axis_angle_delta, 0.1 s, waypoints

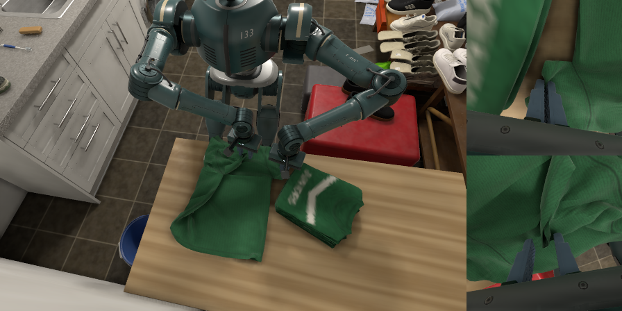R 353 84 855, 0 0 -100, -24 -97 -1, 28. L 394 231 849, 1 0 -100, -23 -97 0, 3. Base. Camera 837 200 1738, -46 -16 -87, -19 98 -8

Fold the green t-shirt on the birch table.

right position: 0.0 0.1 0.6; rotation: -0.03 -0.09 0.99 0.1; gripper: 2.9
left position: 0.0 0.0 0.0; rotation: 0.73 0.26 0.63 0.2; gripper: 0.3
base: 0.0 0.0 0.0
